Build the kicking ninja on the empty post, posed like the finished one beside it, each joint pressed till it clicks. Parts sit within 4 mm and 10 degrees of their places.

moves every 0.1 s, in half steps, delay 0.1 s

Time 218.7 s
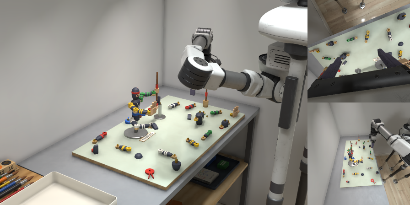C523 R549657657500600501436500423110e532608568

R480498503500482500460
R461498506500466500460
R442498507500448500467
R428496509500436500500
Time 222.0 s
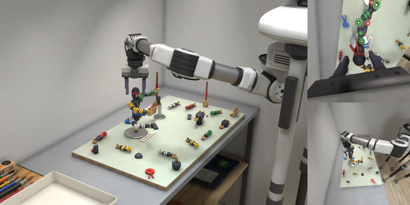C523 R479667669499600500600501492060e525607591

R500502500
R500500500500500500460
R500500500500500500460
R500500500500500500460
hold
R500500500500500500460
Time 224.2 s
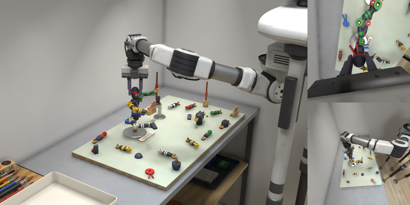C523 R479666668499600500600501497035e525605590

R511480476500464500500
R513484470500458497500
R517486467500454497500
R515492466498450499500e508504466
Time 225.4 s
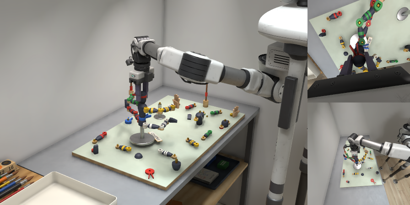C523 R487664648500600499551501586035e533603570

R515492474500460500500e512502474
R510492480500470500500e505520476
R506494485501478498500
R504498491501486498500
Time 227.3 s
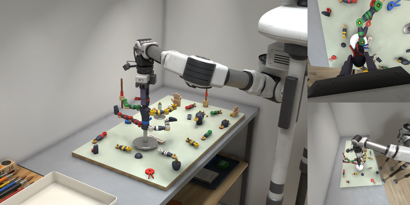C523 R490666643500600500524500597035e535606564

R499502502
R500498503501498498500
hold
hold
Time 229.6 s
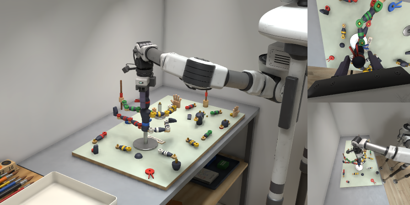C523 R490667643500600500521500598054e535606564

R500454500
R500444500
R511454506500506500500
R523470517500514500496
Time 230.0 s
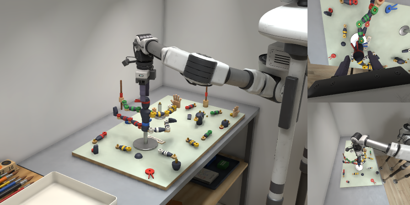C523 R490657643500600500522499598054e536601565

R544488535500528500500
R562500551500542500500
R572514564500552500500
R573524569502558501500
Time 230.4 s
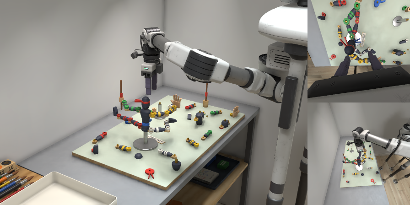C523 R500656652500600500545500589050e534601569

R575534570502560501500
R577538567502558501500
R581542562501556498500
R583544556501556498500
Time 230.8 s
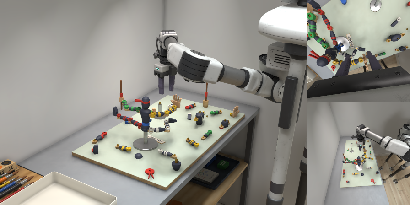C523 R517663666499600501578500562050e529605577

R586546549500556500500
R589550544500554500500
R591554538501552498500
R592554533501552498500
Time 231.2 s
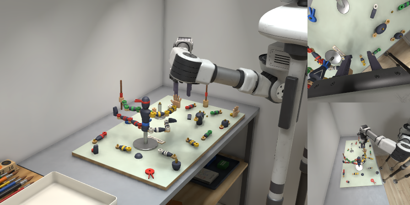C523 R536673677499600501597500525050e524610588

R595556530500552500500
R596556529500550500500e484532568
R594558527500550500500e486536572
R593558526500550500500
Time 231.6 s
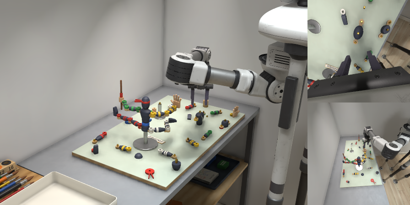C523 R556686683500600501599500487050e521617602

R593556526500550500500
R590554527498548499500
R579546524498542499500
R563538519501534498500
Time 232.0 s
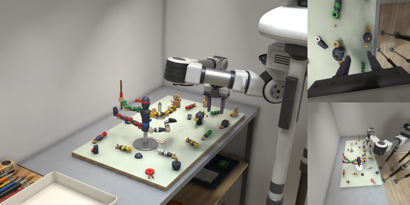C523 R576698689500600500588500453050e521623621

R543526512501524498500
R525516506500514500500
R511506506
R503502502
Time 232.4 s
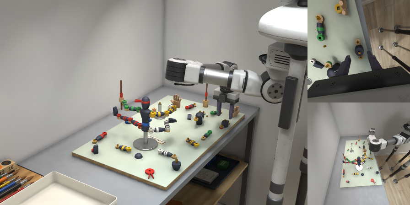C523 R584703691500600500579500439050e522625628

hold
hold
hold
R501510498500506500500
R501522498500510500500
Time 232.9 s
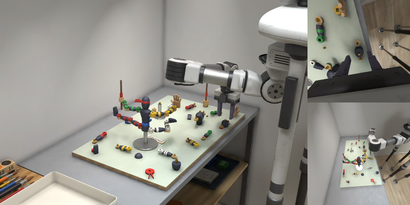C523 R584703691500600500579500439050e522626628

R501536498
R500542500
R500534500
R500520500
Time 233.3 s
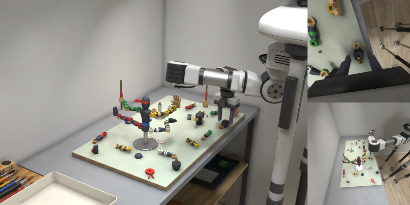C523 R584711691500600500577500436050e522630629

R500508500
hold
hold
R500500500502500501460
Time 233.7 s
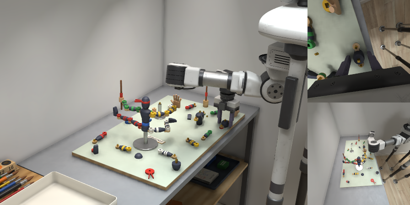C523 R584712691500600500577500436050e522630629

R500500500502500501460
R500500500500500500460
hold
hold
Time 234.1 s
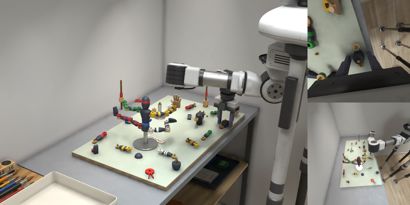C523 R584712691500600500577500436039e522630629

R500500500500500500461
hold
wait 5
R500486500
R497472500500496500500
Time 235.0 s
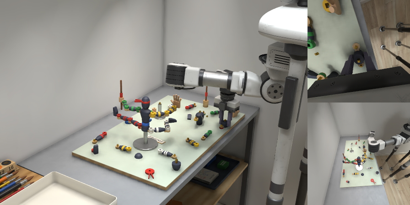C523 R584712691500600500577500436031e522630629

R488462506500480500500
R475460514500462500500
R463460523500440500500
R454462528500424500500e498492486
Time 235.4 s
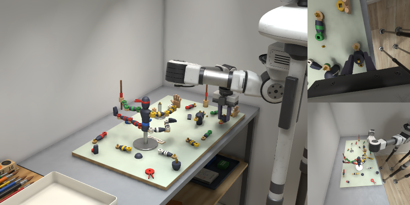C523 R581704693500600500588500453031e522626626

R449464529500418500500
R446466530499416502500
R444470528499416502500
R443474527500416500500
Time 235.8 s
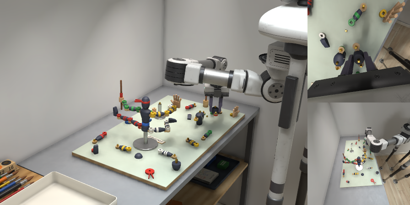C523 R570696699500600500599500512031e522623624

R438478526502416501500
R437482525500416503500
R436486522499416502500
R433490520500416500500
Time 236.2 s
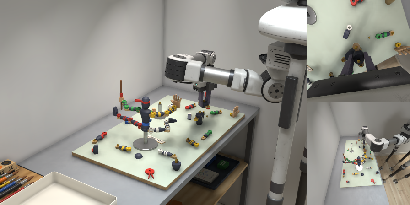C523 R556692705499600500573501568031e522620622

R430494518500416500500
R428496516499416502500
R431498516499416502500e500502500
R431498516500416503500
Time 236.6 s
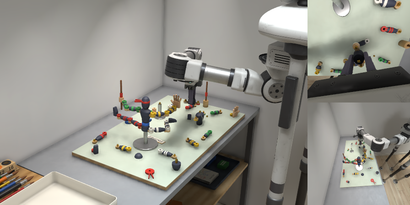C523 R541690709500600499519501598031e522620622

R428498516500416503500
R428498516500416500500
R431500516500418500500
R431502516499420502500
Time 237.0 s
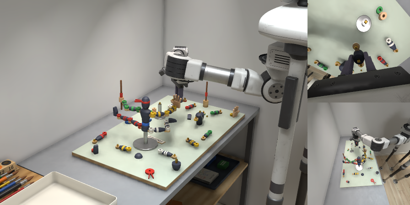C523 R526690712501600499458501591031e522620623

R439500515500430503500
R449500512502442501500
R464500508500460500500
R478502506500476500500
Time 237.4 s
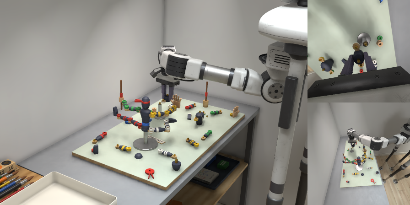C523 R514690715501600500420501560031e522620626

R490500503499488502500
hold
hold
hold
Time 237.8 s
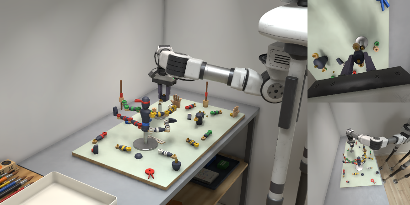C523 R512690716500600499416501554031e523620627

hold
R491502498503502500500
R482502497
R478504496
R481504499
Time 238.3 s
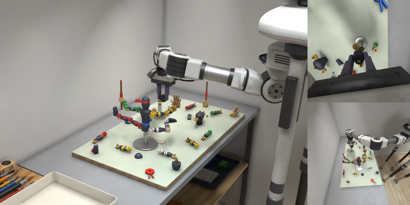C523 R509690715501600500416500555031e522621626

R488504499
R493506500
R496510499
R498512499
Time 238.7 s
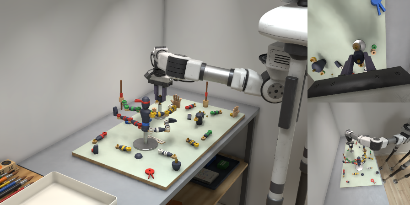C523 R507692715501600500416500555031e522622626

R500512500
R500512500
hold
hold
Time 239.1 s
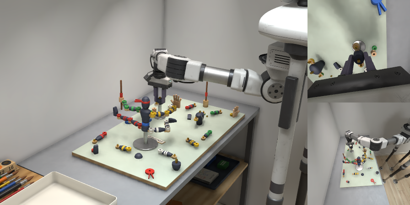C523 R507694715500600500416500555031e522622626

R500502500
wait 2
R500508500
R500516500
R500522500
R500528500
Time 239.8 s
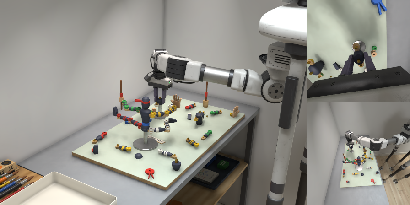C523 R507694715500600501416499555031e522623626

R500530500
R500532500
hold
hold
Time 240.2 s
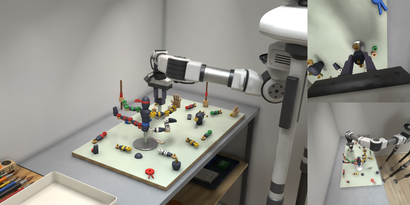C523 R507696715500600501416500555031e522623626

hold
R500518500
R500512500
R500506500
R500502500
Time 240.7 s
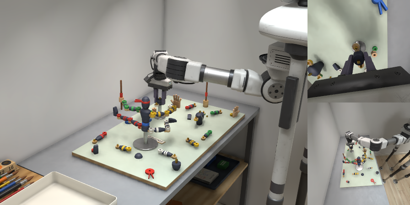C523 R507696715500600501416500555031e522623626

R500498500
R500496500
R500496500500500497500
hold
hold
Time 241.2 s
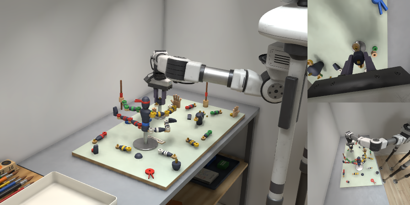C523 R507696715501600501416500555031e522623626

R500496500500500500510
hold
hold
hold
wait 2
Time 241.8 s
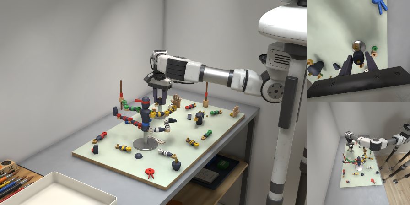C523 R507695715501600501416500555041e522623626

hold
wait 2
R500486500
R500472500
R500460500
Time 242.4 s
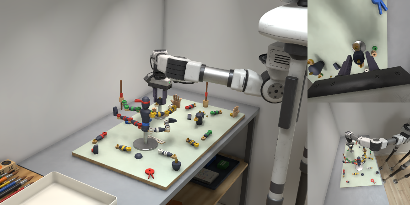C523 R507693715501600501416500555041e522621626

R502456504500502500503
R511472518
R522496534500504500500
R534522558500506500500
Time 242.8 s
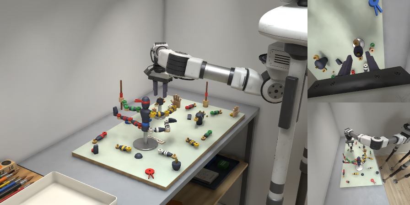C523 R509686717501600501417500556041e523619629

R546544576500508500500
R551560585499510502500
R550564587499512502500
R543558577499512502500
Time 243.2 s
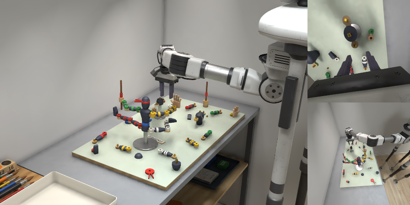C523 R518696733501600500421500561044e529626647

R534548562500508500500
R522532544502506501500
R514520525
R504508511
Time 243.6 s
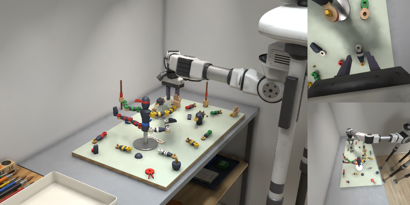C523 R525705745500600500425500566044e535631657

R502504504
hold
hold
hold
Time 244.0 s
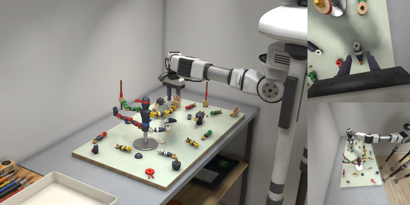C523 R525706746500600500425500566044e535632657

R500508500
R500518500
R502526501
R500528500
R500524500
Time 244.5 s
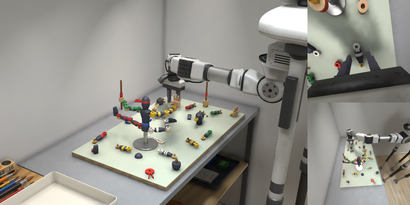C523 R525710746500600500425500566044e535634658

R500516500
R500508500
hold
hold
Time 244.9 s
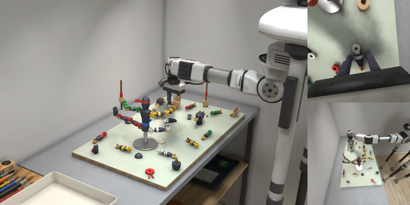C523 R525713746500600500425500566044e536636658

R500500500500500500460
R500500500500500500460
R500500500500500500460
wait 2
R500500500500500500469
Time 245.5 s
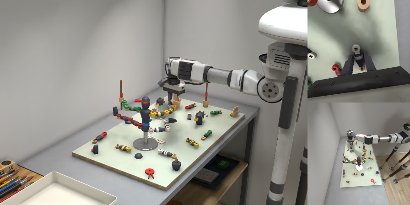C523 R525713746500600500425500566023e536636658

hold
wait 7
R498486499500502500500
R498470496500504500500
R498456486500520500500
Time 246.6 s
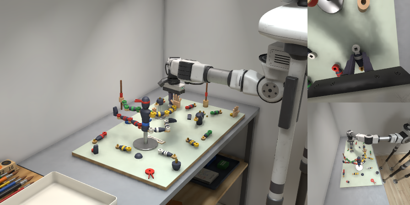C523 R525711746500600500425500566023e535634657

R497448473498538499500
R494444458497558500500
R490444446499570502500
R488446442500576500500e469472437
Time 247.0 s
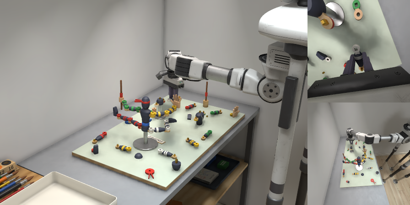C523 R524700739499600499451500587023e530626648

R488448439500580500500e472476434
R486454435500580500500e474478431
R483458433500580500500
R478466432498578499500
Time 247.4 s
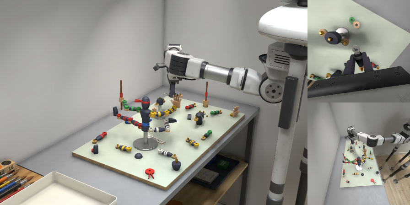C523 R521689726498600501507500600023e524621633

R477474431498578499500
R474484434500576500500
R471494439498572499500
R467508443500570497500
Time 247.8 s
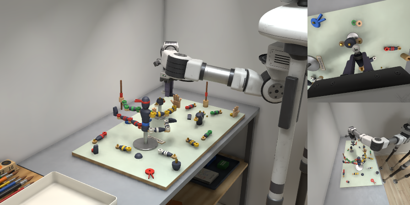C523 R516685711498600501560500580023e521620619

R465518449500568497500
R465524457498562499500
R469524465498554499500
R478520476498538499500
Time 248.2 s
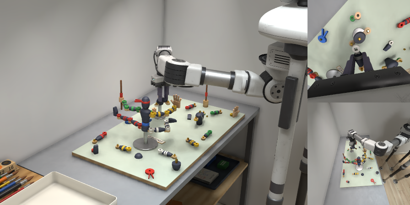C523 R509688701500600501590500544023e520623610

R486514485498522499500
R495506494497510500500
R498502499499504502500
hold
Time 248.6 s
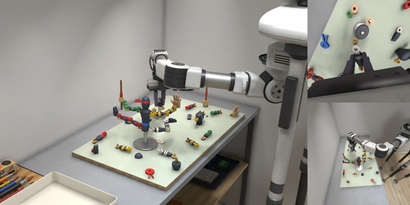C523 R506691698500600499595500530023e520624609

hold
hold
R496502509
R494504515501502498500
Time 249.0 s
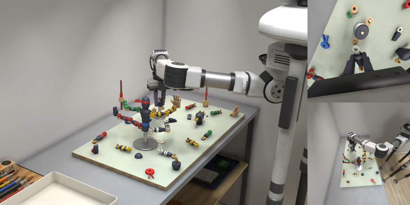C523 R506691699500600500596500530023e520624610

R494508515
R496508512502502501500
R498510506
R499512502
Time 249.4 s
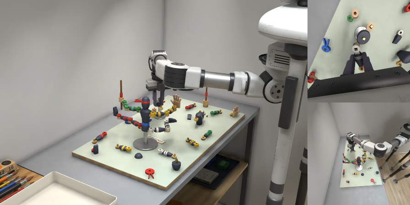C523 R505693701500600500596500528023e520626612

R500514500
R500512500
hold
hold
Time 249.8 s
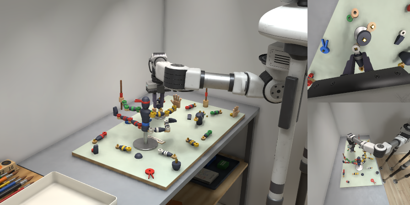C523 R505695701500600500596500528023e520627612

R500500500
hold
R500500500500500500510
hold
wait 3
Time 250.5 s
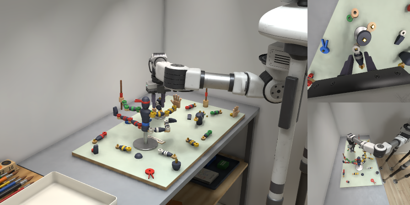C523 R505695701500600500596500528033e520627612

hold
R500488500
R500474503500498500500
R498470506500482500500
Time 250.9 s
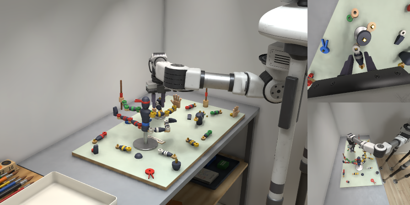C523 R505693701500600500596500528033e520625612

R495476514500464500468
R493486520498448499500
R489490524498438499500
R491494523500442500500
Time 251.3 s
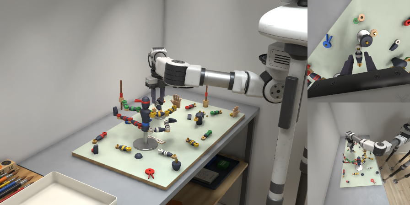C523 R504689705500600500583500555033e521623617

R493498517500454503500
R497506510499474502500
R499512504500490500500
R499512502
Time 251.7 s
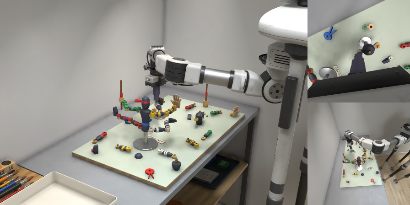C523 R502689708500600500565500576000e521623619

R500508500
R500506500500500500500
R500510500
R500516500
